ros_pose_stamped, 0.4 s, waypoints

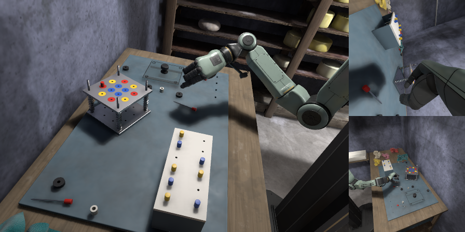R 571 -98 1003, 64 -5 -76, 40 87 28, 10, tips 20 36 149, 21 76 150, 8 53 89, -14 48 80. Base. Camera 547 664 1493, 5 -75 -66, -98 -17 12
pose: {position: {x: 0.5712, y: -0.0976, z: 1.0035}, orientation: {x: 0.244, y: 0.907, z: 0.064, w: 0.338}}
gripper: {position: 0.0097}
thumb: {thumb_x: 0.0200, thumb_y: 0.0356, thumb_z: 0.1487}
index: {index_x: 0.0209, index_y: 0.0759, index_z: 0.1505}
middle: {middle_x: 0.0083, middle_y: 0.0529, middle_z: 0.0890}
ring: {ring_x: -0.0135, ring_y: 0.0483, ring_z: 0.0795}
base: {forward: 0.0000, left: 0.0000, turn_left: 0.000}

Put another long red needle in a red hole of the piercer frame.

pose: {position: {x: 0.5212, y: -0.0853, z: 0.9955}, orientation: {x: 0.138, y: 0.876, z: 0.010, w: 0.462}}
gripper: {position: 0.0095}
thumb: {thumb_x: 0.0199, thumb_y: 0.0359, thumb_z: 0.1486}
index: {index_x: 0.0206, index_y: 0.0764, index_z: 0.1505}
middle: {middle_x: 0.0083, middle_y: 0.0530, middle_z: 0.0884}
ring: {ring_x: -0.0136, ring_y: 0.0484, ring_z: 0.0789}
